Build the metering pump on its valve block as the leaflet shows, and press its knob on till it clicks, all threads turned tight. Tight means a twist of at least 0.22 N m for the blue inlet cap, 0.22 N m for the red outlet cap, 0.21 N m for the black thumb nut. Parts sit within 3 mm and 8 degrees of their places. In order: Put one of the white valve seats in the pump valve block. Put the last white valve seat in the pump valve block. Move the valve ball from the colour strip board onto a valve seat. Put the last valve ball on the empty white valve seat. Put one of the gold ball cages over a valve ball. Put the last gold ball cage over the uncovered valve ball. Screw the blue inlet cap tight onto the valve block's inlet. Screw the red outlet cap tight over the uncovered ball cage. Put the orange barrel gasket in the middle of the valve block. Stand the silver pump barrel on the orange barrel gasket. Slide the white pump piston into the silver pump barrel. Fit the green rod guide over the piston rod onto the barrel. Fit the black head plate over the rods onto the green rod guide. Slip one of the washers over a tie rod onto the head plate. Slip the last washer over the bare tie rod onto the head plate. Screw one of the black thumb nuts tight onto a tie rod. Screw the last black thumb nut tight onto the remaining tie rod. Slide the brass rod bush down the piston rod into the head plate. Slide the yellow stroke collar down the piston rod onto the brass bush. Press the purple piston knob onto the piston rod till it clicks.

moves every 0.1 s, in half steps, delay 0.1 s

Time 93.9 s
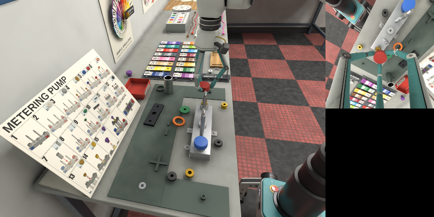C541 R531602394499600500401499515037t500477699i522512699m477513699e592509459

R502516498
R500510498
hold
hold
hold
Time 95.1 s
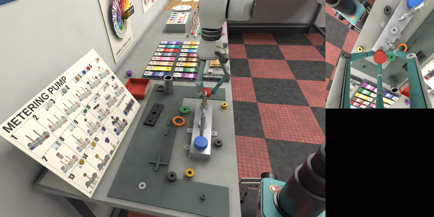C541 R533611394500600500401500517037t500477699i522512699m477513699e590513460

R502544498
R500534498
R500526498
R502516496500510502500
R502506498500528502500
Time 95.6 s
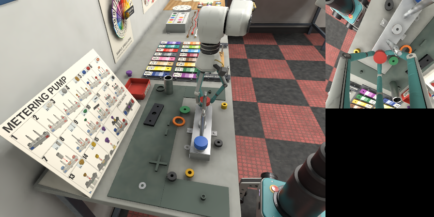C541 R532621394500600500401500517037t500477699i522512699m477513699e588518460

R502500496500562502500e502490496
R500498496500592500500
R500498496500616500500e500478486
R500500496500618500500
R500500498500588500500
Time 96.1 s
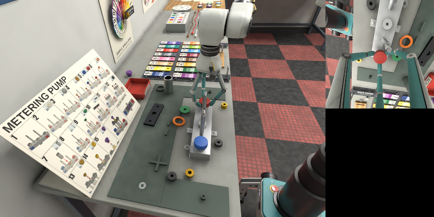C541 R532621394500600500418500558037t500476699i523512699m478513699e588516459

hold
R500498498
Ri484494496m514491496
hold
hold
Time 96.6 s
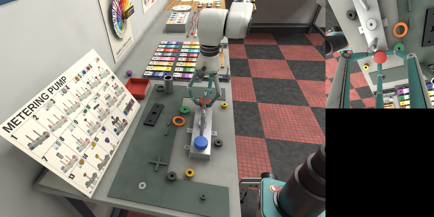C541 R532621394500600500446500584037t500476699i523512699m478513699e588514458

hold
R500496498t500507498i489495497m512494497
R500494500500496500500t500502499i496498499m504498499
R500494500500484500500t500499500i501500500m499500500
R500494500500472500500t500499500i501501500m499501500e502502504
R502496498500462500500t500499500i502501500m499502500
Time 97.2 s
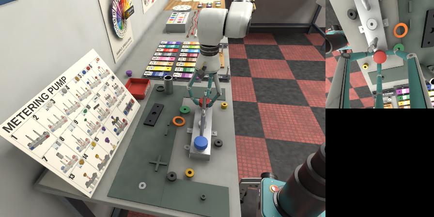C541 R532621394500600500442500581040t500474699i523513700m476512700e588514458

R498496502500460500500t500499500i502501500m498502500
R476498521500468500500t500495500i505503500m496503500
R453498533t500494500i504503500
R450498499t500495500m498502500
R467498451e463500459
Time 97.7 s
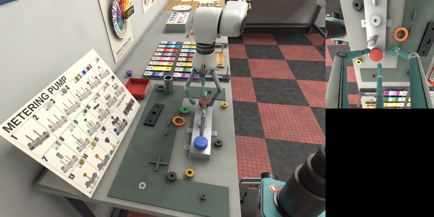C541 R528621397501600500426501567059t500456700i528516700m472515700e588516459

R514500424t500514499
R562500430t500512499
R594498482t500503500
R595498534m503491499
R554498573m506478498e566500566
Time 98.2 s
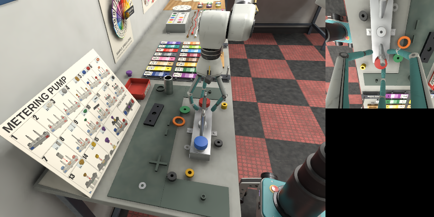C541 R534621389500600501425500567061t500469699i529516700m465530701e585514455

R494498590500502500500t500499500m505491499
R438500566i491501499m500498500
R409500526i481505499
R421500462i486500498m499502500
R450498413i498500500e434504434
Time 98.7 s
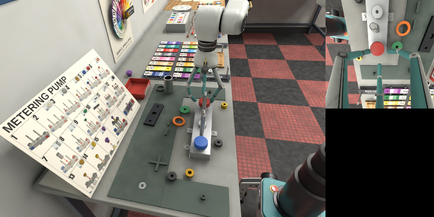C541 R531621401501600500425501567058t500458700i528517700m472515699e591515462

R500498402t500515498i501500500e461486449
R556500425t500515498i503500500e493478478
R594498482t500503499i502500500e535480525
R597498534t500499500m504491499e561488559
R554498575t500497501m509481499
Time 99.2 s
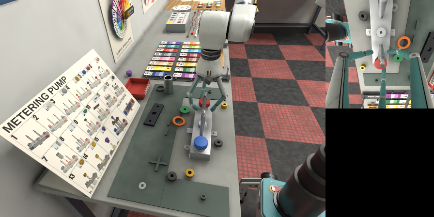C541 R534621389500600501425499567061t500470699i528517699m465531700e585513454

R494496590m505490499
R438500568i492501499m500497500
R409502528i483500499m498499500
R421500462i485500499e439512445
R450498411i497501500m499501500e434498430
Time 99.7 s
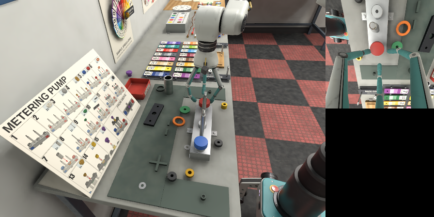C541 R529621400501600500425501566060t500454701i528514699m472515699e589516460

R502498402t500515498i500502500
R556500425t500515498i503500500
R594498482t500503499
R597498534t500499500m504491499e564488560
R554498575m509481499e566500566
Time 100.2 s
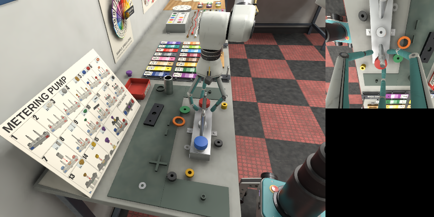C541 R534622389500600501425499567060t500470699i528516699m465531700e585513454

R494496590t500498501m505490499
R438500568i492501499m500497500
R409500528i481505499m498499500
R421500462i484500499
R450498411i497500500m499501500e436500433
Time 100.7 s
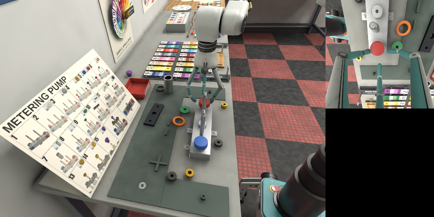C541 R529622400501600500425501566060t500454701i526517699m472515699e589516460

R500498402t500515498i502500500e459486445
R554498425t500515497e493476476
R594496482t500503499
R597498534t500499500m504491499
R556498575t500497501m509481499
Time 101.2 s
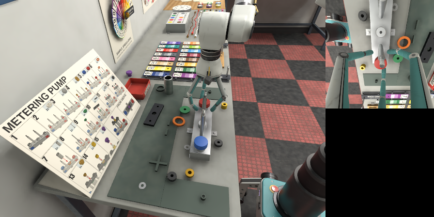C541 R536622390500600501425499567056t500469699i528517699m468523700e587512457

R494498592m505490499
R438500568m500497500e504520516
R409502526i481505499m498499500e465516477
R421500462i485500498
R450498413i497499500
